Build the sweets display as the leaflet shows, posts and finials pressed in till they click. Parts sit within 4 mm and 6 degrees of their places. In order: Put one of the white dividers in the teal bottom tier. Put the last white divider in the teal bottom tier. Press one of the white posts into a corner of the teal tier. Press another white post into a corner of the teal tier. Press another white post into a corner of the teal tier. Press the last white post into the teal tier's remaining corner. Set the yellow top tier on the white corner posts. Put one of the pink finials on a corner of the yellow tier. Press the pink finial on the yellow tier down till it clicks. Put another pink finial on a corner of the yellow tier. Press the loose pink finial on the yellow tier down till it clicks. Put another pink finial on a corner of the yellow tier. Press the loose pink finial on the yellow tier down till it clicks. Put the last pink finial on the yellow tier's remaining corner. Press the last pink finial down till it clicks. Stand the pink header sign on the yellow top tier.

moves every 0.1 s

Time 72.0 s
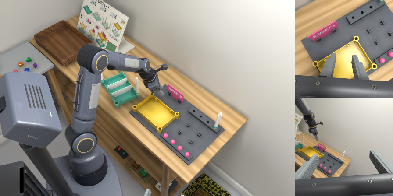C552 R514721327537507593585457469110e421684267 L521785480545589506511501401034e450682436

L556494479500509500500
L556494479500509499500
L554494479500509499500
L553494478500509500500
L554494477500509500500
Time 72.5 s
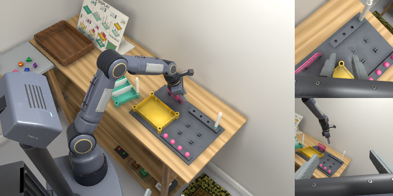C552 R514721327537507593585457469110e421684267 L550783469545589498495501400034e467687434

L553495476500509500500
L553496476500509499500
L552498476500509499500
L550501476500509500500
L542504480500508500500
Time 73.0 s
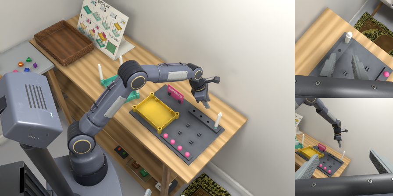C552 R514721327537507593585457469110e421684267 L577782457543590491479500402034e485698430

L534507483500506499500
L523511489500503499500
L515512493500502500500
L508511496
L503508498
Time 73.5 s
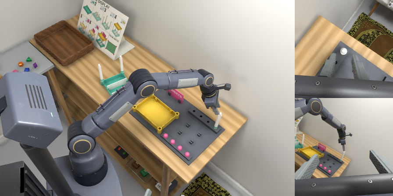C552 R514721327537507593585457469110e421684267 L587788453543590488474500404034e494708429

L500504499
hold
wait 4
L498498501
hold
hold
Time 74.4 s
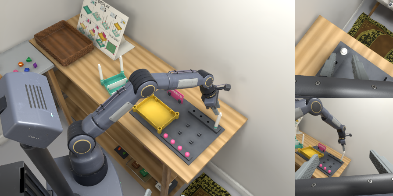C552 R514721327537507593585457469110e421684267 L587788453543590489474500403034e495709429

hold
L504509498500500499500
L508519497
L511526497499500499500
L512527497
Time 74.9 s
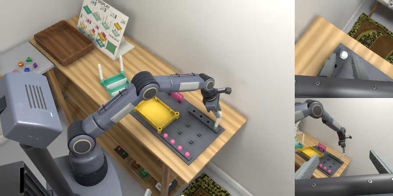C552 R514721327537507593585457469110e421684267 L590795452544589488474500404034e498713430

L509526497
L507524497
L506520498
L504517498
L502510499
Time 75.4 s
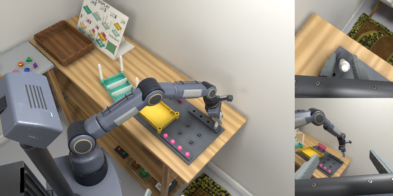C552 R514721327537507593585457469110e421684267 L594807451544589488474500403034e502723430

L500504500
hold
L499499500500500500466
hold
hold
hold
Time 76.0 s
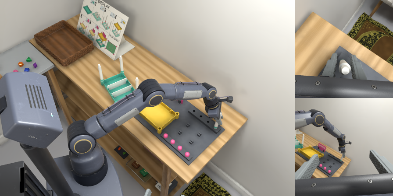C552 R514721327537507593585457469110e421684267 L594808451544589488474500403021e503724430

hold
hold
L499497500
L499487500
L498476500
L495470501
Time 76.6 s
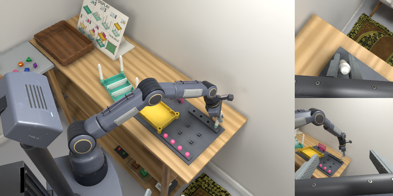C552 R514721327537507593585457469110e421684267 L594804451544589488474500403017e502721430

L489471504500499500500
L475475510500497500500
L462480516500496500500
L452487520500495500500
L448492521500495500500
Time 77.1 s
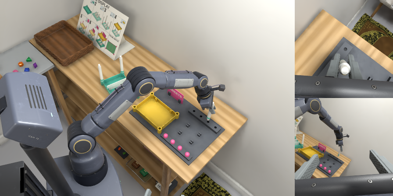C552 R514721327537507593585457469110e421684267 L580793457545589490479500402017e491706432

L446495520500495500500
L447496519500495501500
L445497520500495501500
L446498518500495500500
L446499517500495500500
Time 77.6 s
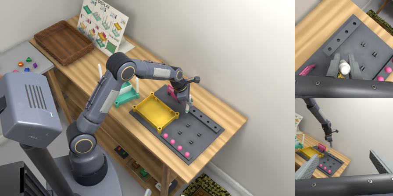C552 R514721327537507593585457469110e421684267 L553791467546589495488500401017e473692437

L445498516500495500500
L446498515499495501500e463486507
L445498515500495501500
L444499514500495500500
L443498513500494500500
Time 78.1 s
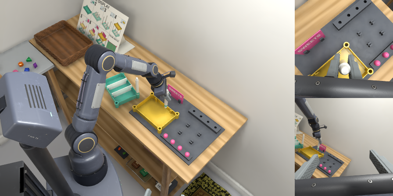C552 R514721327537507593585457469110e421684267 L525791475546589499497500400017e454685439

L443498513500494500500
L444498511500495501500
L443499511500495501500
L444499510499495500500
L444499509499495500500
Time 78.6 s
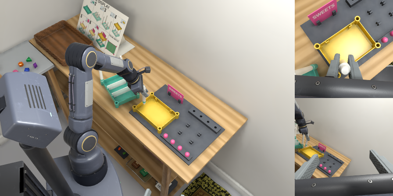C552 R514721327537507593585457469110e421684267 L496790481546589503507500400017e438680437

L443499509500495500500
L444499507500495500500
L443499507500494500500
L443499506500494501500
L443500506500494501500
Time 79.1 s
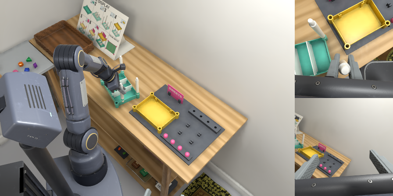C552 R514721327537507593585457469110e421684267 L466790485545589507517500401017e429677432

L448502505500494500500
L454503505500494500500
L467505504500496500500
L480506504500498501500
L491508504500498501500
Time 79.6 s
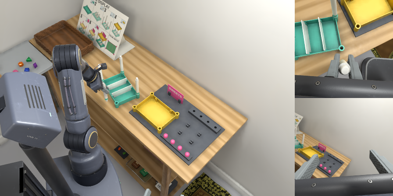C552 R514720327537507593585457469110e421684267 L446792488545589511525500403017e428678434

L500509503
L504508502
L505505501
hold
hold
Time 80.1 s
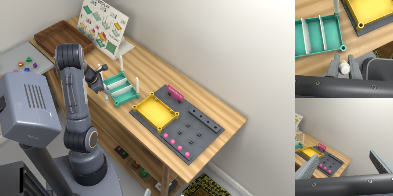C552 R514720327537507593585457469110e421684267 L447795489544589512526500403017e429680437

hold
hold
hold
L501500500
hold
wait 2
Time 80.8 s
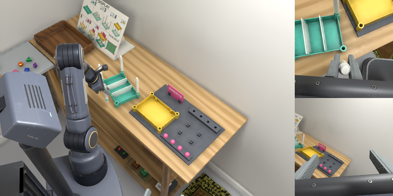C552 R514720327537507593585457469110e421684267 L447795489544589512526500403017e429680437

L510503502
L521507504
L528509506
L526509506
L518510504
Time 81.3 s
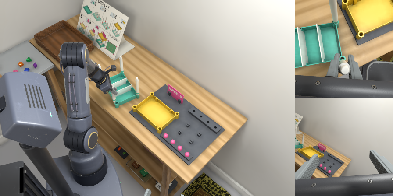C552 R514721327537507593585457469110e421684267 L457799491544589511526500403017e432682440

L509513502
L503514501
L500514500
L500513499
L501513499
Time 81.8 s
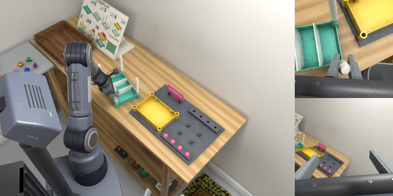C552 R514720327537507593585457469110e421684267 L459806492544589512526500403017e435686446

L502513500
L503517500
L503518500
L502516500
L501508500
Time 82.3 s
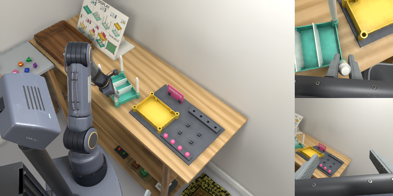C552 R513721326537507593585457469110e421684267 L459807492545589512526500403017e435687447

L500500499
L500495499
L499491499
L499491499
hold
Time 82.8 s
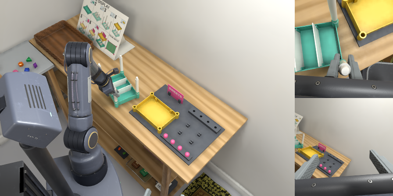C552 R514720327537507593585457469110e421684267 L459805492544589511526499403017e435686445

L500497500
hold
hold
hold
L500503500
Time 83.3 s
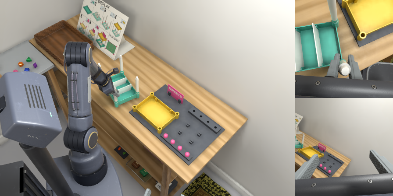C552 R514720327537507593585457469110e421684267 L459805492544589511526499403017e435685445

L500507500501500500517
L499506499
L499502499
hold
L500500499
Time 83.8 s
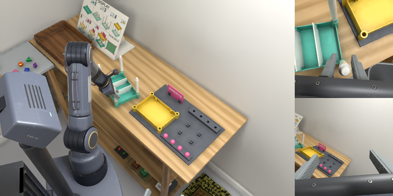C552 R514720327537507593585457469110e421684267 L459807492544589512526500403034e435687447

L500500499
L498499499
L491492497
L482484494
L476479491
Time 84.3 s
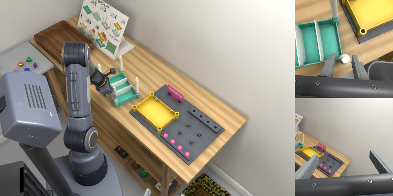C552 R514720327537507593585457469110e421684267 L456804491544589512526500403034e433685444

L474478489500502500492
L479483482500506499500
L487489475500511499500
L499494469500515499500
L512498468500518500500
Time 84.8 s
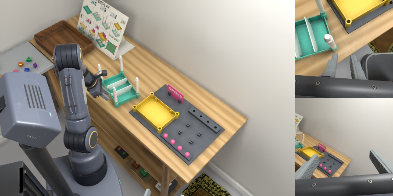C552 R514720327537507593585457469110e421684267 L448796479546588504510500400026e429679435

L526501470500519500500
L536503475500519499500
L543505480500519499500
L547507483500519499500
L550507485500520499500
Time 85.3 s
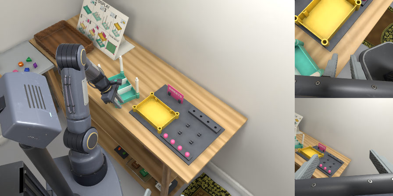C552 R514720327537507593585457469110e421684267 L465798469546588490479500402026e431679436

L551507485500519499500
L550508486500519499500
L550509486500519499500
L548510486500519499500
L545511486500518499500
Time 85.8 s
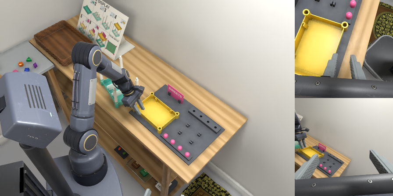C552 R514721327537507593585457469110e421684267 L494804461540587473444501417026e443685444

L539513487500517499500
L531514489499515499500e522518515
L521515491499511499500
L513515494500506499500
L508512495
